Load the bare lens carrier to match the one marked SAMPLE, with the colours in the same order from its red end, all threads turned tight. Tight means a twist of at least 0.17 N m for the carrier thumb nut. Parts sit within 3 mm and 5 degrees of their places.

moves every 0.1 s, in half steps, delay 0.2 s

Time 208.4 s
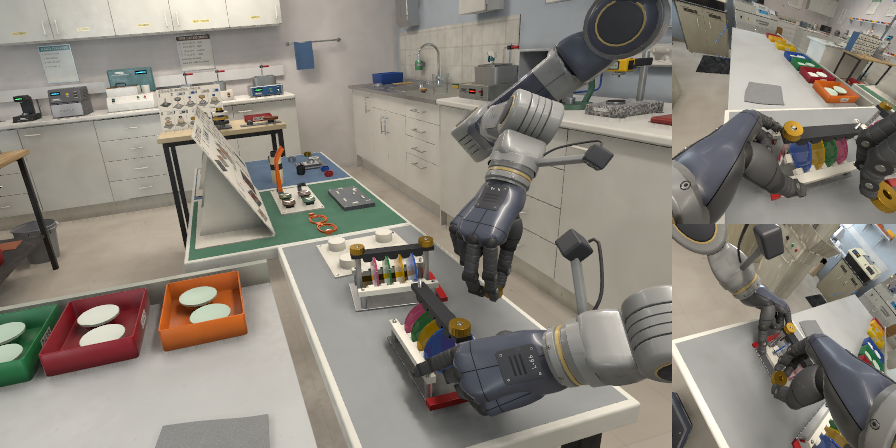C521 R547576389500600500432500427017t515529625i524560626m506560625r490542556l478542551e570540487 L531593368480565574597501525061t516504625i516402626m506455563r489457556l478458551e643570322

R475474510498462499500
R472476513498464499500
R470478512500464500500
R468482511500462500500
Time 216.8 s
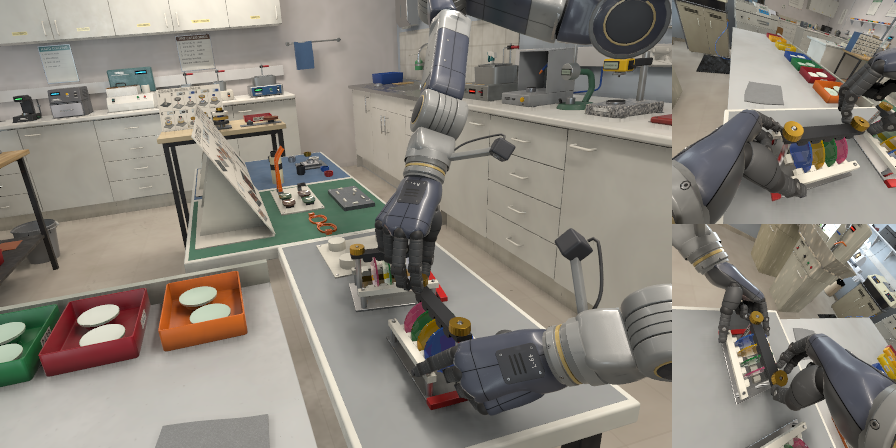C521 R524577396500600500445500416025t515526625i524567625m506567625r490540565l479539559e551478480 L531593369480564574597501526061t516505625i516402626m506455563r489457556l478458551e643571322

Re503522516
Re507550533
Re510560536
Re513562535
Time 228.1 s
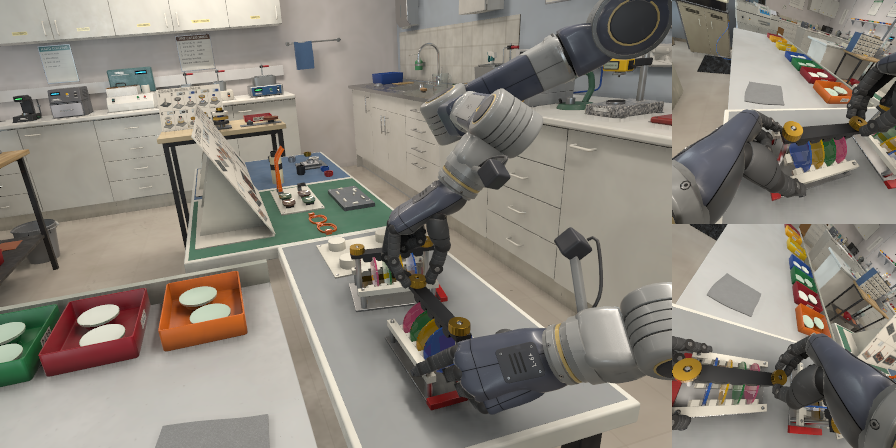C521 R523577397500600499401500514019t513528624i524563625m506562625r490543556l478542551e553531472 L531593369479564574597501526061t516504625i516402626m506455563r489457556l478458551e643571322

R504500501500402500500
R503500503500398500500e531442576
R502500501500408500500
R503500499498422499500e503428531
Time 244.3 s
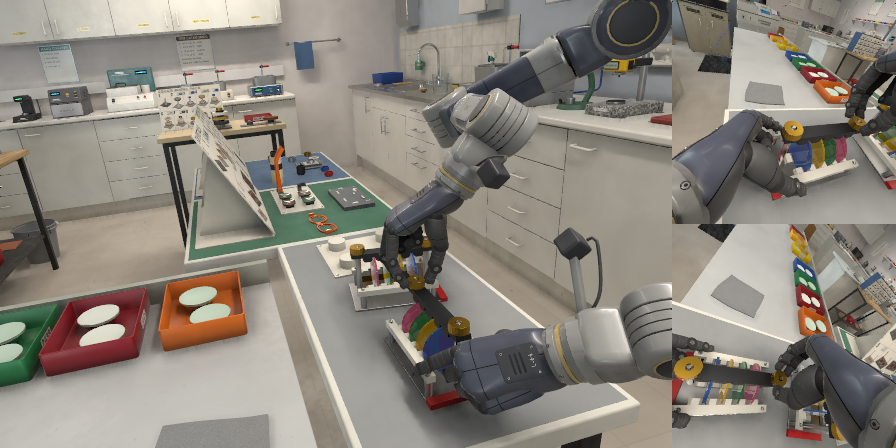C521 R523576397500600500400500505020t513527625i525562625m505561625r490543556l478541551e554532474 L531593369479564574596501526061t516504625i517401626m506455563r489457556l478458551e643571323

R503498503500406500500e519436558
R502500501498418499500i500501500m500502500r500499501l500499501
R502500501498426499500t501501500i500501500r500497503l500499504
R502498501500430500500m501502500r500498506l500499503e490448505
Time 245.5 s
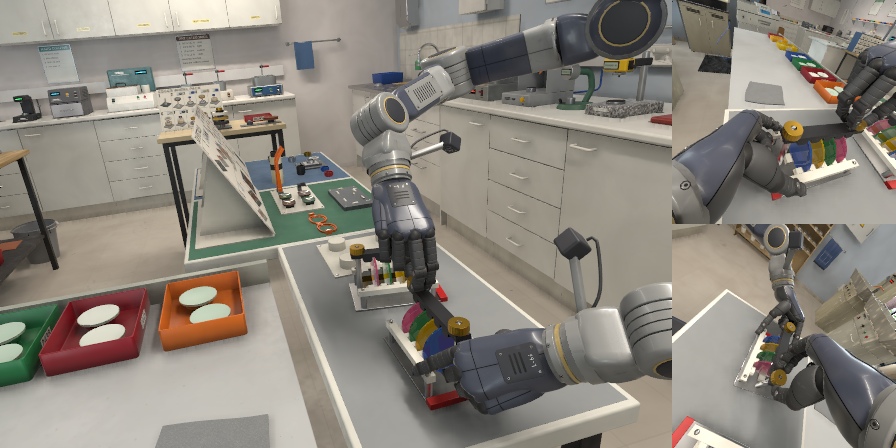C521 R523577397500600500531500405026t515526625i523567625m506567626r490541565l478540557e552516482 L531593369479565573596501527061t516504625i517401626m506455563r489457556l478458551e644571323

R502498501501398503500
R502500501501398503500l500499501e461478400
R502500501502406501500
R502498501502444501500
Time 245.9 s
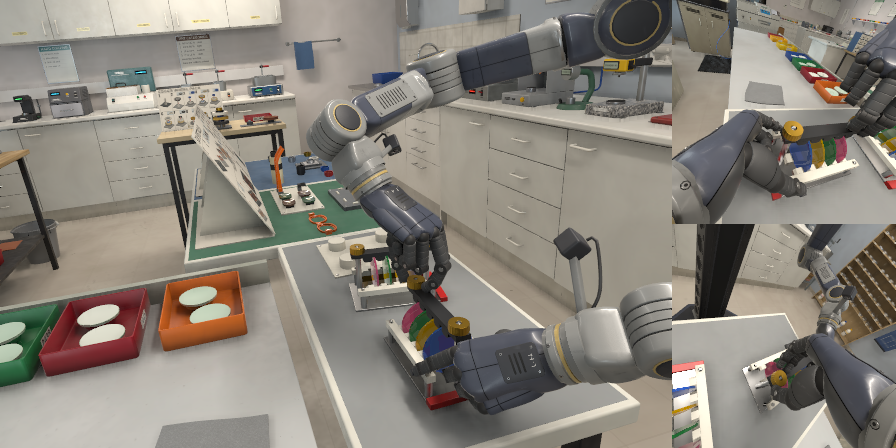C521 R523577397500600499584499446026t515526625i523567625m506567626r490541566l478540558e545515467 L531593369479564574596501526061t516504625i517401626m506455563r489457556l478458551e644571323

hold
hold
hold
Rt500506500i500495500m500494500
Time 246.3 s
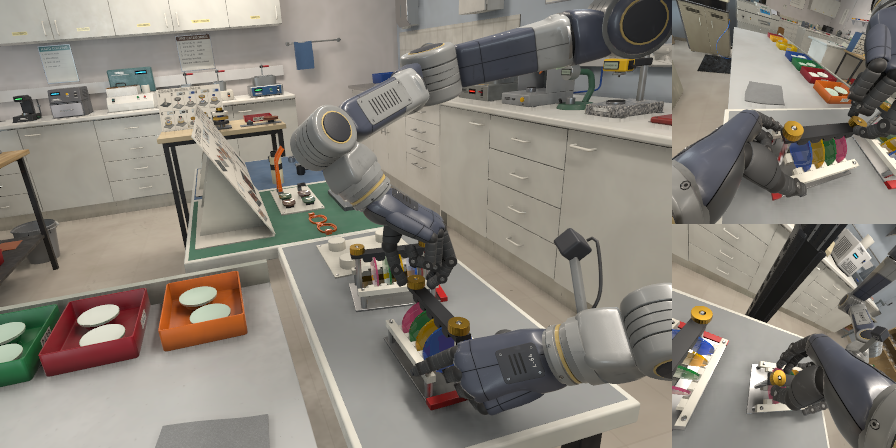C521 R523577396501600500599499487026t515526625i523567625m506567626r490541566l478539559e541512455 L531593369479564574596501526061t516504625i517401626m506455563r489457556l478458551e644571323

hold
Rt500501500i500495500m500495500
R502500501500508500500t500505499i500499500m500499499l501500500
R502500501500544500500t500511497i500497499m500496498r500500498l501500499
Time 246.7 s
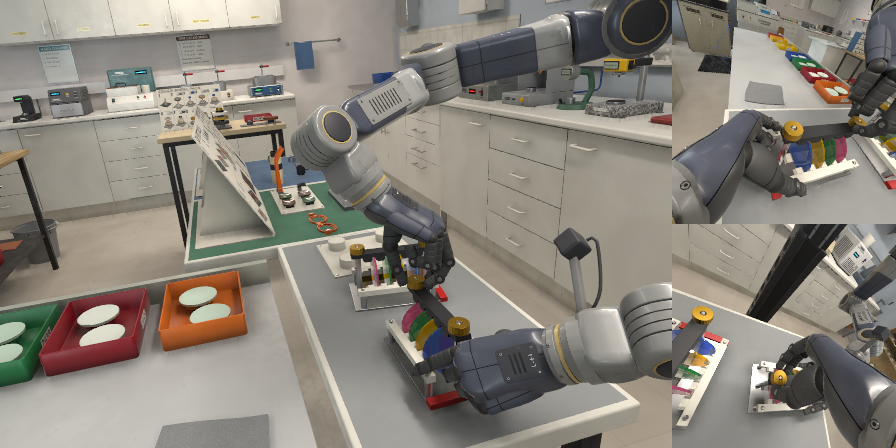C521 R523577397500600500599500487021t515528625i523564625m506563626r490541566l478539559e541512455 L531593369479564574596501526061t516504625i517401626m506455563r489457556l478458551e644571323

R502500501500584500500t501517495i499495498m500494497r500500497l501500497e522514577
R502500501500600500500t502517494i499494497m500494497
R502498501498602499500t503517495i499493498m499493497r500500497l501500497e541514595
R502498501498602499500r500500497
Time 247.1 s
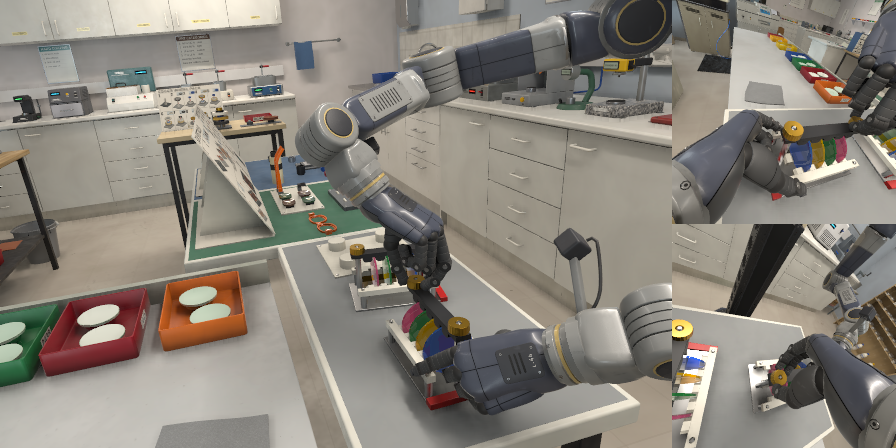C521 R523577396500600501584500446017t514530624i524563625m507562625r490541564l479539557e545514469 L531593369479564574596501526061t516504625i517401626m506455563r489457556l478458551e644571323

R503498499500600500500l500500498e547498580
R501498498500592500500r500500497l500500498
R501498498499584502500e527462549
R501498498499576502500t504517496i498493498r500501497l500501498e511438532
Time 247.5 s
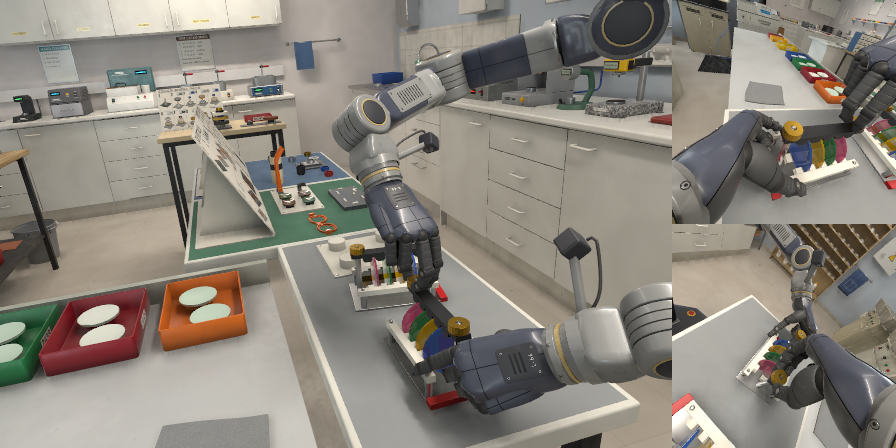C521 R523577397501600501532500405017t514530624i524562625m506561625r491540561l479539555e553515483 L531593369479565574596501526061t516504625i517401626m506455563r489457556l478458551e644571323

R501498498500566500500
R501498498498560499500e502464507
R503500499498560499500t503517495r499501498l500501499e508512507
R503500499500564500500e517570506
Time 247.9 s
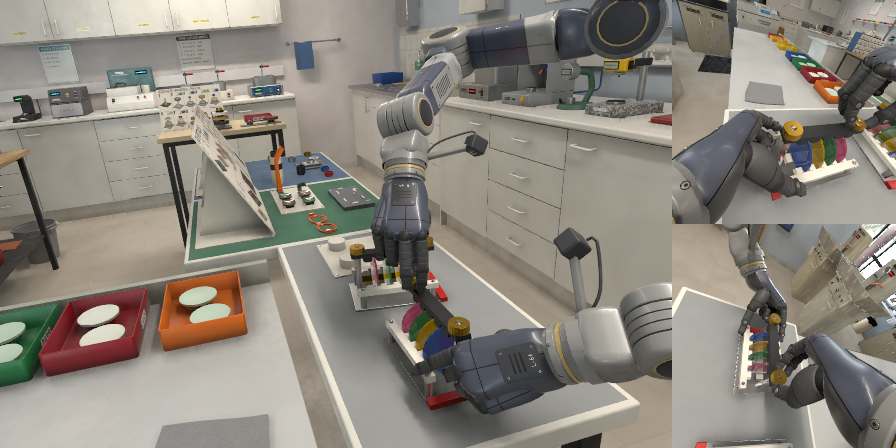C521 R523577397500600501474501403017t515530625i523563625m506561625r491541558l479540552e556504491 L531593369479564574596501526061t516504625i516401626m506455563r489457556l478458551e643571323

R501500498500570500500e519598496
R501500498500578500500t503515495m500494498r500501499l500501499
R500500500502590501500
R498500499502598501500m501495498e475564431
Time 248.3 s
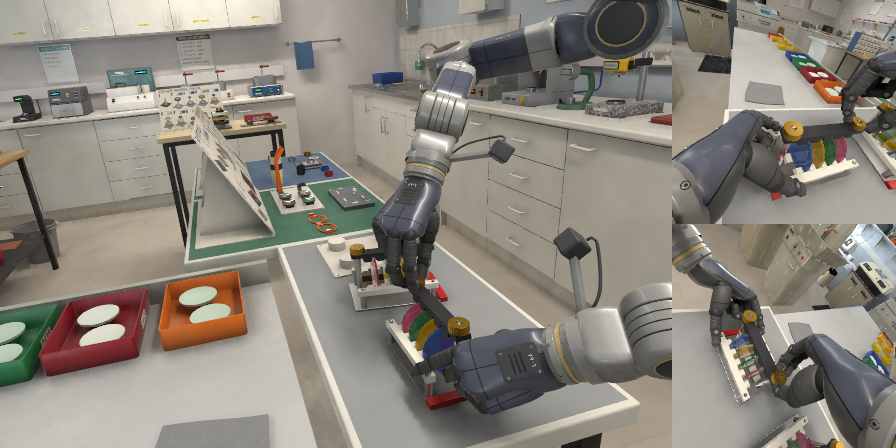C521 R523577397501600500427500432017t515530625i523563625m505561625r490542556l478541551e560519490 L531593369479565573596501527061t516504625i517401626m506455563r489457556l478458551e644571323

R498500499500602500500t503516495
R500498500502596501500t504518495m500495498e466542408
R500498500502558501500
hold
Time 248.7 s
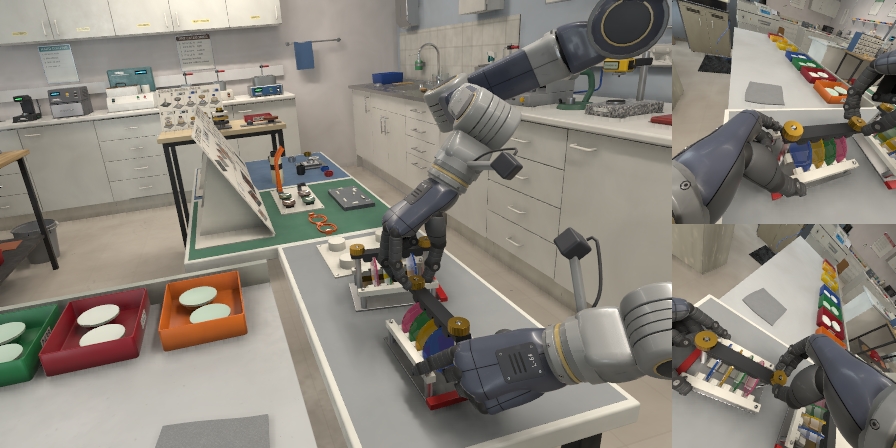C521 R523577397500600498400500499017t514529625i523562625m506561625r490543556l478542551e554531474 L531593369479565574596501527061t516504625i517401626m506455563r489457556l478458551e643571323

R501500503503504499500m500494498 Lt498466500i501537501
hold
hold
R500498500t503513497i499495499m500496499
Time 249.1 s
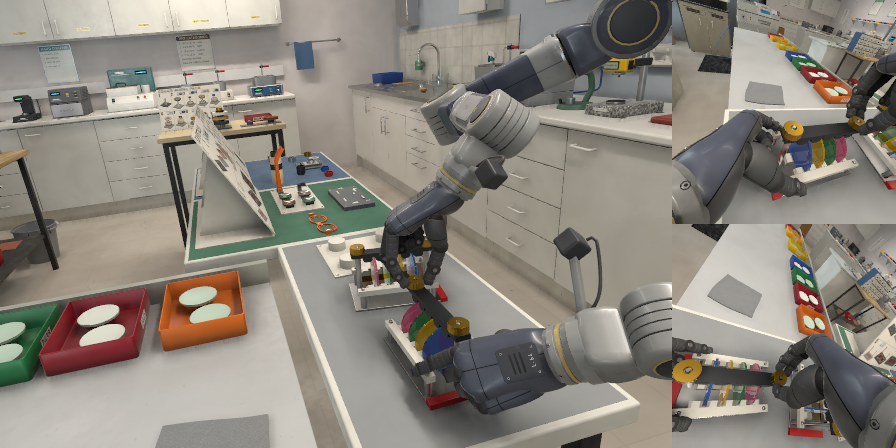C521 R523577397500600499401500515017t514529625i523562625m506561625r490543556l478542551e553532472 L531593369479565574596501527061t516504625i517401626m506455563r489457556l478458551e643571323

R500498500500492500500t501504499i500499499m500499499
R500500500500456500500t500499500i500501500m500501500
R500500500503418499500t500498500i500502500m500502500e524462578
R502500501503400499500t500498500i500504500m500504500
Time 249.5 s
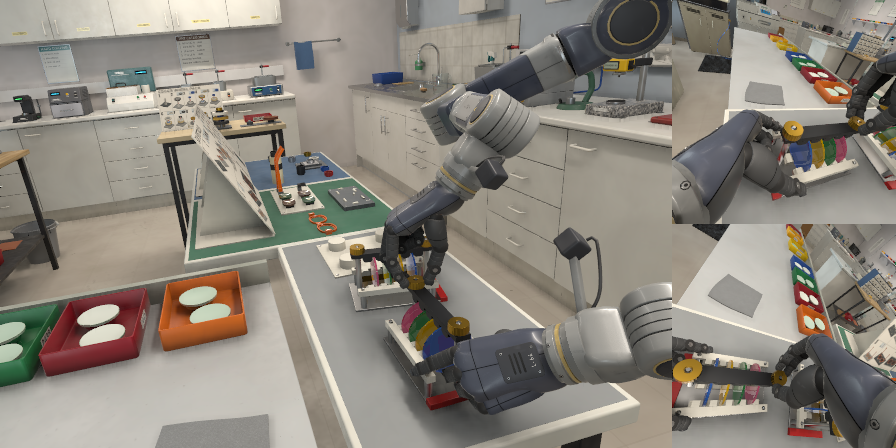C521 R523577397500600499401500513018t514529625i523562625m506561625r490543556l478542551e554532472 L531593369479564574596501527061t516504625i517401626m506455563r489457556l478458551e644571323

R502500501500400500500t500498500e526438574
R502500501498412499500
R502498501498424499500t500500499m500502500r500499502l501498502e499422530
R502498501498430499500r500498506l501497503
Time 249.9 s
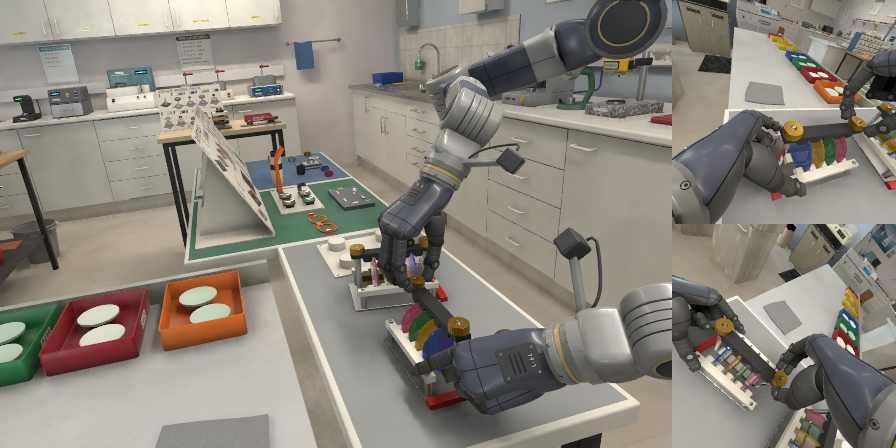C521 R523577396500600501416500446025t514526625i523565625m506565625r490543556l478542551e559521488 L531593369479564574596501527061t516504625i517401626m506455563r489457556l478458551e644571323

R499498502500436500500t500501499r500499505l500498505
R499498502500438500500t500501500r500499503
R500500500498438499500r500500502l500500502
R501498498498432499500r500500502l501500502e490530481
